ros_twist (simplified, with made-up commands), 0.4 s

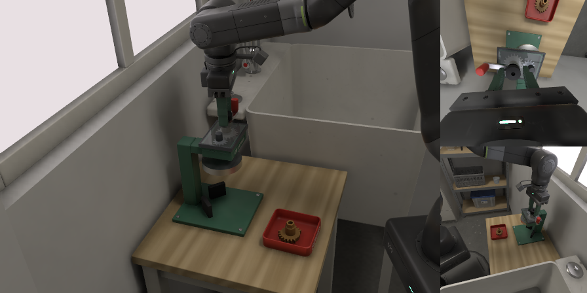R 516 -260 248, 0 0 -100, 22 98 0, 40. Camera 544 699 761, -1 -85 -53, -100 5 -7

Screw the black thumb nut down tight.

twist: {linear: {x: 0.001, y: -0.001, z: 0.001}, angular: {x: 0.00, y: 0.01, z: 1.35}}
gripper: {position: 0.040}
